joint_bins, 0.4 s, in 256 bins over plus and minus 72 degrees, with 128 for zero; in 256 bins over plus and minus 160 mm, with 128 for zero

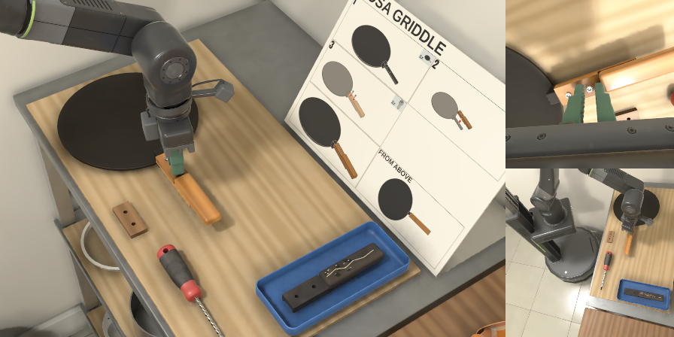R joints 31 38 82 0 60 11, 471 -318 68, 0 0 -100, -67 -74 0, 14. Torso joints 418. Camera -215 -880 996, 58 35 -73, 52 -86 0

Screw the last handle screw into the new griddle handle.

128 128 128 129 128 45 32 128
